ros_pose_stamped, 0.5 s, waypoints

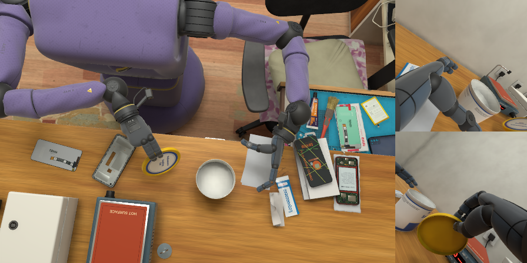R 542 178 243, 59 41 -70, 58 39 71, 1, tips 17 30 105, 26 46 106, 7 46 106. L 543 437 204, 37 -90 -24, -92 -39 4, 83, tips 16 28 93, 26 -109 95, 7 -109 95. Camera 686 295 1111, -24 -1 -97, -10 100 1
right_pose: {position: {x: 0.5417, y: 0.1778, z: 0.2431}, orientation: {x: 0.433, y: 0.814, z: 0.345, w: 0.177}}
right_gripper: {position: 0.0007}
right_thumb: {thumb_x: 0.0168, thumb_y: 0.0296, thumb_z: 0.1050}
right_index: {index_x: 0.0263, index_y: 0.0459, index_z: 0.1059}
right_middle: {middle_x: 0.0072, middle_y: 0.0459, middle_z: 0.1059}
left_pose: {position: {x: 0.5425, y: 0.4365, z: 0.2041}, orientation: {x: 0.663, y: -0.425, z: 0.504, w: 0.353}}
left_gripper: {position: 0.0826}
left_thumb: {thumb_x: 0.0164, thumb_y: 0.0278, thumb_z: 0.0933}
left_index: {index_x: 0.0263, index_y: -0.1092, index_z: 0.0950}
left_middle: {middle_x: 0.0072, middle_y: -0.1092, middle_z: 0.0950}

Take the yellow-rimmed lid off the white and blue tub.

right_pose: {position: {x: 0.5346, y: 0.1670, z: 0.1671}, orientation: {x: 0.435, y: 0.814, z: 0.343, w: 0.177}}
right_gripper: {position: 0.0000}
right_thumb: {thumb_x: 0.0172, thumb_y: 0.0375, thumb_z: 0.1028}
right_index: {index_x: 0.0263, index_y: 0.0394, index_z: 0.1027}
right_middle: {middle_x: 0.0072, middle_y: 0.0424, middle_z: 0.1047}
left_pose: {position: {x: 0.4813, y: 0.5512, z: 0.2141}, orientation: {x: 0.763, y: -0.380, z: 0.407, w: 0.328}}
left_thumb: {thumb_x: 0.0162, thumb_y: 0.0277, thumb_z: 0.0929}
left_middle: {middle_x: 0.0072, middle_y: -0.1097, middle_z: 0.0953}
